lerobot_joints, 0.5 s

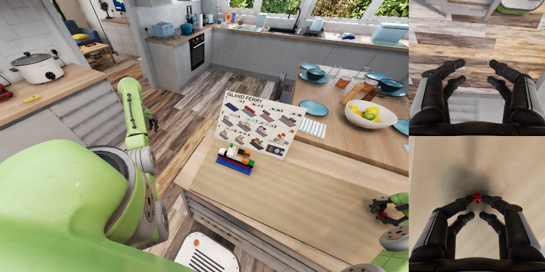R joints 37 46 31 17 142 115 -109, 564 -556 34, 0 0 -100, -83 -55 0, 14, tips 18 -14 147, 18 16 147, -18 12 147, -18 -13 147. L joints 46 2 92 21 66 -155 23, 405 528 146, 0 0 -100, -100 -4 0, 43, tips 18 30 146, 18 -29 146, -18 -30 146, -18 30 147. Torso joints 713. Base. Camera 103 36 678, 59 31 -75, 46 -89 0
{"right_j1.pos": 36.7, "right_j2.pos": 46.3, "right_j3.pos": 31.1, "right_j4.pos": 16.6, "right_j5.pos": 142.0, "right_j6.pos": 115.2, "right_j7.pos": -108.7, "right_grip.pos": 11, "right_thumb_x.pos": 18.4, "right_thumb_y.pos": -13.9, "right_thumb_z.pos": 147.0, "right_index_x.pos": 18.4, "right_index_y.pos": 16.3, "right_index_z.pos": 147.2, "right_middle_x.pos": -18.4, "right_middle_y.pos": 11.9, "right_middle_z.pos": 146.8, "right_ring_x.pos": -18.4, "right_ring_y.pos": -12.5, "right_ring_z.pos": 146.9, "left_j1.pos": 45.8, "left_j2.pos": 2.2, "left_j3.pos": 92.5, "left_j4.pos": 20.7, "left_j5.pos": 66.1, "left_j6.pos": -154.8, "left_j7.pos": 22.7, "left_grip.pos": 34, "left_thumb_x.pos": 18.3, "left_thumb_y.pos": 29.7, "left_thumb_z.pos": 146.4, "left_index_x.pos": 18.4, "left_index_y.pos": -29.4, "left_index_z.pos": 146.1, "left_middle_x.pos": -18.4, "left_middle_y.pos": -29.5, "left_middle_z.pos": 146.2, "left_ring_x.pos": -18.4, "left_ring_y.pos": 29.7, "left_ring_z.pos": 146.5, "t1.pos": 713.0, "forward.pos": 0.0, "left.pos": 0.0, "turn_left.pos": 0.0}

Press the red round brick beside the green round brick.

{"right_j1.pos": 36.8, "right_j2.pos": 46.3, "right_j3.pos": 31.1, "right_j4.pos": 16.6, "right_j5.pos": 142.0, "right_j6.pos": 115.2, "right_j7.pos": -108.7, "right_grip.pos": 5, "right_thumb_x.pos": 18.4, "right_thumb_y.pos": -9.2, "right_thumb_z.pos": 144.3, "right_index_x.pos": 18.4, "right_index_y.pos": 6.5, "right_index_z.pos": 143.5, "right_middle_x.pos": -18.4, "right_middle_y.pos": -0.2, "right_middle_z.pos": 142.3, "right_ring_x.pos": -18.4, "right_ring_y.pos": 0.4, "right_ring_z.pos": 142.5, "left_j1.pos": 45.8, "left_j2.pos": 2.2, "left_j3.pos": 92.5, "left_j4.pos": 20.7, "left_j5.pos": 66.1, "left_j6.pos": -154.8, "left_j7.pos": 22.7, "left_grip.pos": 35, "left_thumb_x.pos": 18.3, "left_thumb_y.pos": 29.9, "left_thumb_z.pos": 146.4, "left_index_x.pos": 18.4, "left_index_y.pos": -29.7, "left_index_z.pos": 146.1, "left_middle_x.pos": -18.4, "left_middle_y.pos": -28.8, "left_middle_z.pos": 146.1, "left_ring_x.pos": -18.4, "left_ring_y.pos": 30.2, "left_ring_z.pos": 146.4, "t1.pos": 713.0, "forward.pos": 0.0, "left.pos": 0.0, "turn_left.pos": 0.0}
